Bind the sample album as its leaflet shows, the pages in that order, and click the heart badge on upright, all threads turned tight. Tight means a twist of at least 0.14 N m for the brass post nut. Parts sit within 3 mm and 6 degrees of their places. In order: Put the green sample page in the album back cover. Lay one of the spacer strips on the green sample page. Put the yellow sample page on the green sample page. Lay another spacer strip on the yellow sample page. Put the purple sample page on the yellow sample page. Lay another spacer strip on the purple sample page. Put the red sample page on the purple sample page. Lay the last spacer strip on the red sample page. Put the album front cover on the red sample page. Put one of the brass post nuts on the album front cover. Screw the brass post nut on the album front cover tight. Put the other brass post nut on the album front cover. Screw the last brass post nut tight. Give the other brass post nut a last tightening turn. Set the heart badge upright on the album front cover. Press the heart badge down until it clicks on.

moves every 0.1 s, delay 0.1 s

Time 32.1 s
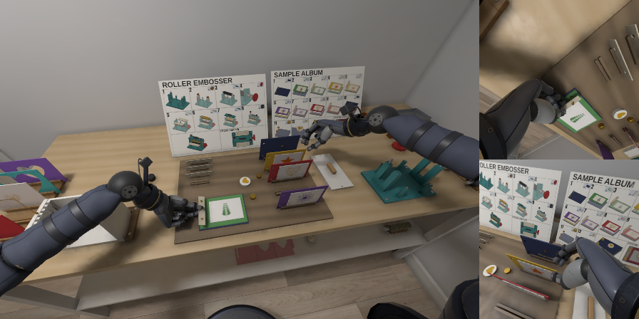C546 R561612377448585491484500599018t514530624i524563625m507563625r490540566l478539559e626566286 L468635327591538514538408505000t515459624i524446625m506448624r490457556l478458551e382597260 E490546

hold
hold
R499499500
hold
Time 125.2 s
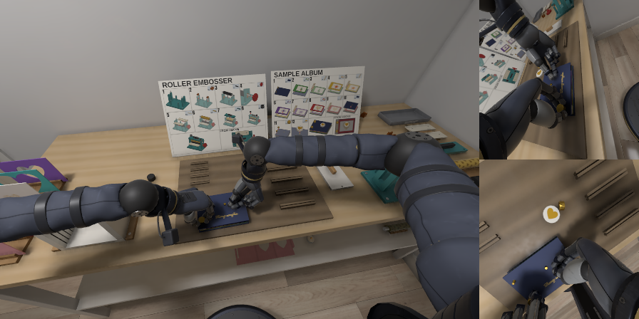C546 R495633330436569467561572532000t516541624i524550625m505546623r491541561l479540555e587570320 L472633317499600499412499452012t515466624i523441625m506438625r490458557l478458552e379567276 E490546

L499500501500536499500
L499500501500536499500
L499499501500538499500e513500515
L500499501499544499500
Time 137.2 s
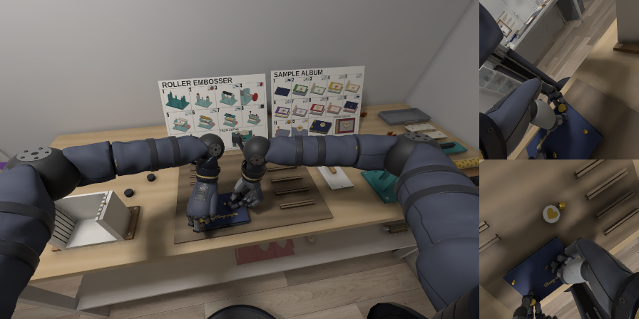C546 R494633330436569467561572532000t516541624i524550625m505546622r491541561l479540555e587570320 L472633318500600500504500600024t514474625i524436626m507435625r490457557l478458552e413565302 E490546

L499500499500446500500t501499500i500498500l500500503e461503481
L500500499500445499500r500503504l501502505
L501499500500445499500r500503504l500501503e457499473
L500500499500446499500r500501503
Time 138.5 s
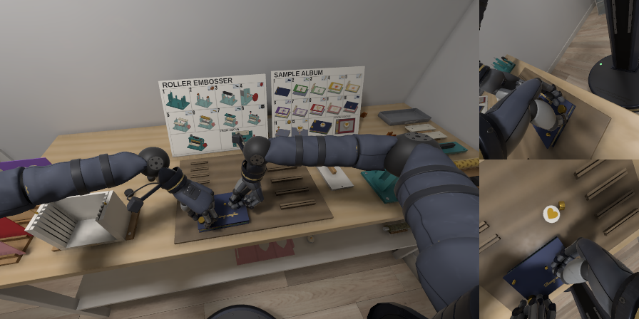C546 R495633330436569467561572532000t516541624i524550625m505546622r491541561l479540555e587570320 L472633317500600500406500534024t515473625i524434626m507434625r490460566l479461559e388566286 E490546

L499502500500503500500t500494500i500506500m500504501
L499503500500506500500
L499502500500506500500t500494500i500506500m500505500
L499503500500505500500t500499499i500507499m500506499e504498504
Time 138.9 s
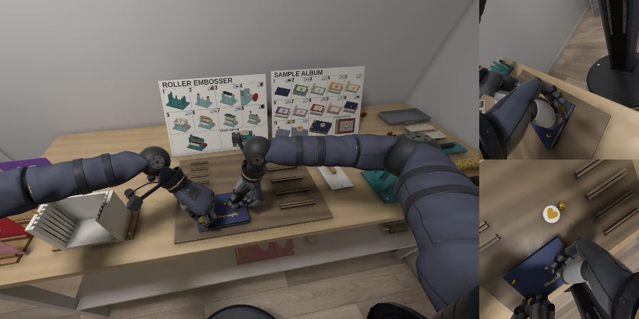C546 R495633331436569467561572532000t516541624i524550625m505546622r491541561l479540555e587570320 L472633317500600500408500540016t515469625i524439626m507438626r490460566l479461559e388566286 E490546

L499502500500505500500i500506499m500501499e504498504
L499502500500506501500i500506500
L499502501500510501500t500494499i499501500m500503499
L499502501500515501500t502483495i498506497m499509497r500499498l500500498
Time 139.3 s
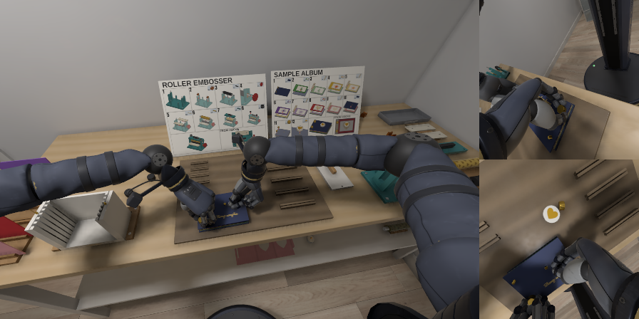C546 R495633331436569467561572532000t516541624i524550625m505546622r491541561l479540555e587570320 L472633317500600500413500549014t515470624i524443626m507439625r490460566l479461559e390566288 E490546

L499503501500517500500t503473490i497511494m499514494r500500497
L499502501500517500500t502470488i497514494m499515493r500500497l501500497
L499502501500517501500t501472488r500500497
L500502501500518501500r500500497l501499498e513497510
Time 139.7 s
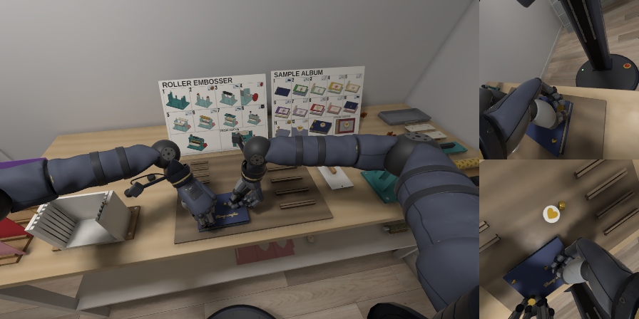C546 R495633331436570467561572532000t516541624i524550625m505546622r491541561l479540555e587570320 L471633317500600500428500569009t518466624i522443625m506441625r490460563l479461556e395567292 E490546

L500502501500518500500t498474488r500500497l500500498
L499502501500517500500t496474489r500500497l500500498
L499502501500517501500
L499502501500518501500t494474489r500499497l500499498
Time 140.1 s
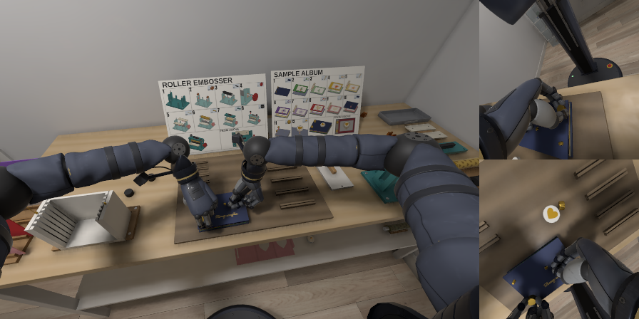C546 R495633330436569467561572532000t516541624i524550625m505546622r491541561l479540555e587570320 L471633317500600500447500585009t520466624i522443625m506441625r491460559l479460554e401567296 E490546

L499502501500518501500
L499502501500518500500
L500502501501518500500t493474489r499499499l500499498e514497508
L500502501501518500500
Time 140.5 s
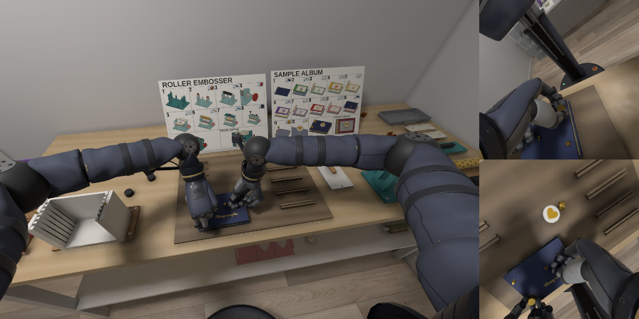C546 R495633331436569467561572532000t516541624i524550625m505546622r491541561l479540555e587570320 L471633318500600500470500595009t520466624i522442625m506441625r490459557l479459552e406567299 E490546

L500502501500518501500t492474489m500513494r499499499
L500502501500518501500
L500502501500518500500t491474488i499514494r500498499
L499502501500518500500
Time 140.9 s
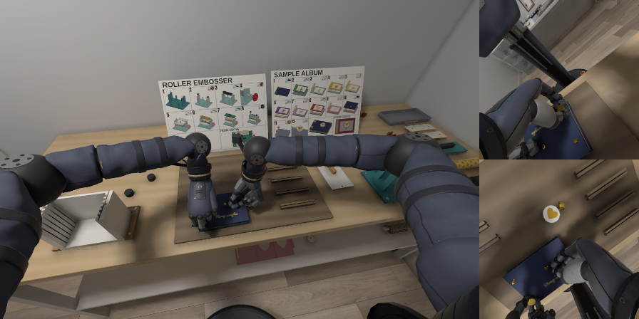C546 R495633330436569467561572532000t516541624i524550625m505546622r491541561l479540555e587570320 L471633318500600500495500600009t520466624i523442625m506441625r490458556l478459551e412566301 E490546

L500502501501518500500t490474488e513496506
L500502501501516501500t489474488i498512495
L500502501500511501500
hold
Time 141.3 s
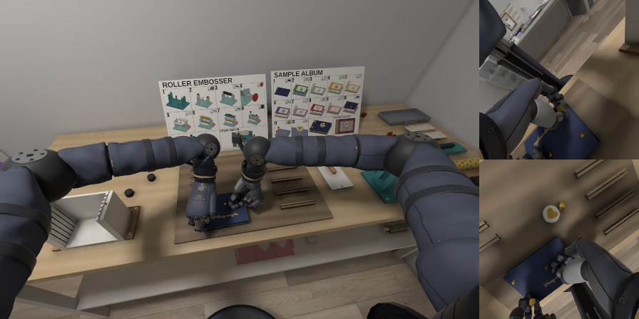C546 R495633331436569467561572532000t516541624i524550625m505546622r491541561l479540555e587570320 L471633318500600500516500599009t518466624i525444624m506440625r490457556l478459551e416565303 E490546

L500502500i497510496
hold
Lt496481493i498507497m500510495
L500501500501500500500t497493498i500503499m500504499
L500501500501499500500t500501500i501500500m500499500
L500500500500498500500t500502500i500498500m500498500
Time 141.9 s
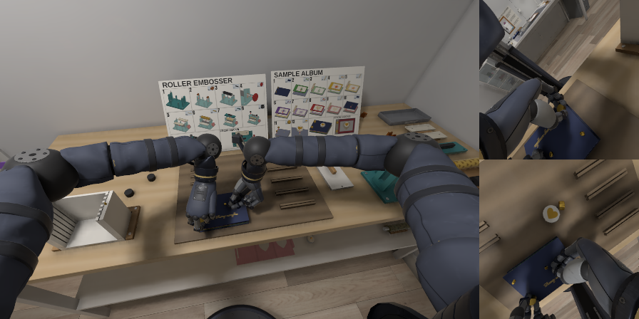C546 R495633330436569467561572532000t516541624i524550625m505546622r491541561l479540555e587570320 L471633318500600500517500599010t518467624i525444625m506440625r490457556l478459551e415565303 E490546

L500498500500497500500t499503500i500497500m500496500
L500492500500499500500t499504500i500496500m500496500
L500487500500501500500t498510500i500488500m500491500r500502503l500500503
L501487500500503501500t498508500i499489500l500501503
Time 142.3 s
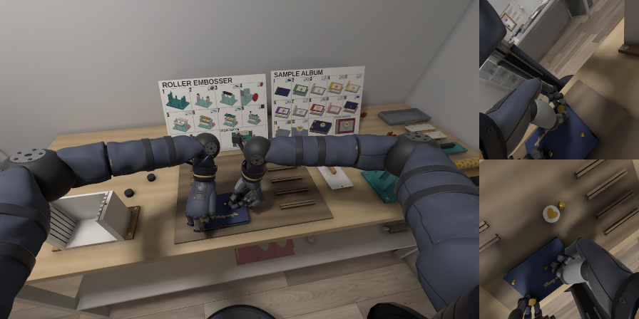C546 R495633330436569467561572532000t516541624i524550625m505546622r491541561l479540555e587570320 L471631318500600500515500599018t517471624i525440625m506435625r490457556l478459551e415564303 E490546

L500490501500503501500t498505500m500495500r500502507l501502506
L500494500t499501500i499497501r500500504l500501504
L500498500r500500503l500500503
Lr500500502l500500502
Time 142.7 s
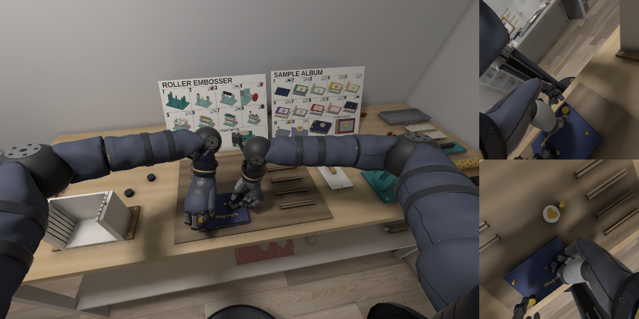C546 R495633330436569467561572532000t516541624i524550625m505546622r491541561l479540555e587570320 L471628318500600500518500598034t515478624i524429625m506429625r490459562l478460557e415562303 E490546

Lr500500502
Lr500500502
Lr500500502l501500501
hold
L500500501r500501501
hold
